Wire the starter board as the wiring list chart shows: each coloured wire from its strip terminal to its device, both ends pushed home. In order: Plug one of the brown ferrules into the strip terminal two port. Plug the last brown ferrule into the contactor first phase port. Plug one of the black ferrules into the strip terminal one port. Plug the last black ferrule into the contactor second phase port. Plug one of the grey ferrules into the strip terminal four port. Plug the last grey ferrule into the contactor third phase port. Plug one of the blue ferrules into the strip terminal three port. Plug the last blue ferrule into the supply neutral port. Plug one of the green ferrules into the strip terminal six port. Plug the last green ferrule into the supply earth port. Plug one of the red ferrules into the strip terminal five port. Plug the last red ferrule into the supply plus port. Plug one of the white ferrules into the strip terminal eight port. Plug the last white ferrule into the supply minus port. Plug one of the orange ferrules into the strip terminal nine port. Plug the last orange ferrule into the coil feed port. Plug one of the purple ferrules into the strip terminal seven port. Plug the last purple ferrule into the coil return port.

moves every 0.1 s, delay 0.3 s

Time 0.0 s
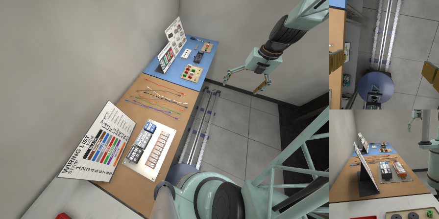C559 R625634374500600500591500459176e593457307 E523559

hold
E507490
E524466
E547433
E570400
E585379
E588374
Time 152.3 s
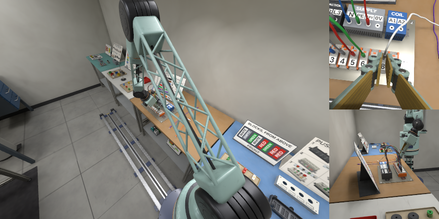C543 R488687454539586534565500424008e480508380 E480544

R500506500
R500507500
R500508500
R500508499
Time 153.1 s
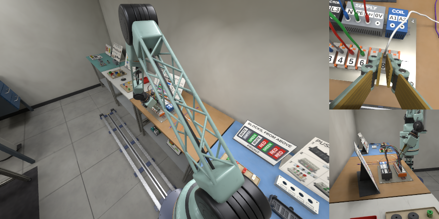C543 R487691454539585535565501424008e478511381 E480544

hold
hold
hold
R500505500
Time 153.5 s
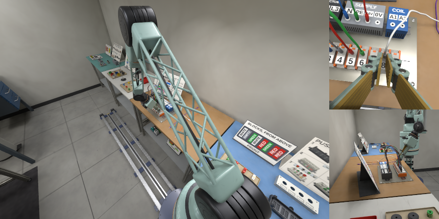C543 R487691454540584536565501424008e478513382 E480544

R500501500498500502510
hold
R501501500
hold
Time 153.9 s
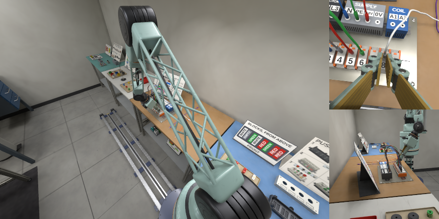C543 R487691454539585535565501424008e478512382 E480544

hold
hold
R500498500
R498493498
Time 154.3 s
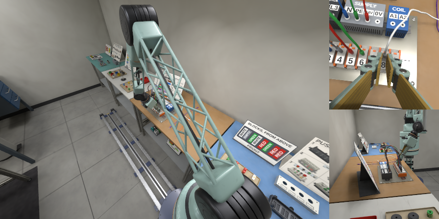C543 R488692454539586534565501424018e479512382 E480544

R495487495500499499500
R494478490498498497500
R495470485496495495500
R503467480491489491500
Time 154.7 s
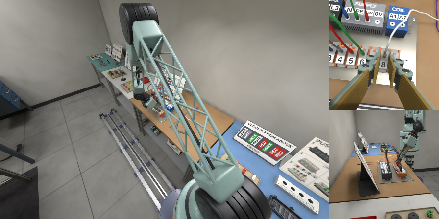C543 R486688452539585535566500425018e479510380 E480544

R512468477487484486500
R520475479483482483500
R524481482481482482500
R530489487478483483500
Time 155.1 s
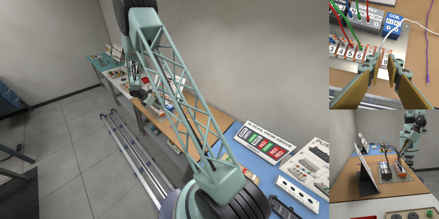C543 R488676445543584532576485436018e479500372 E480544

R536497493476485484500
R540503498475486485500
R543506500473487487500
R544507501472488489500
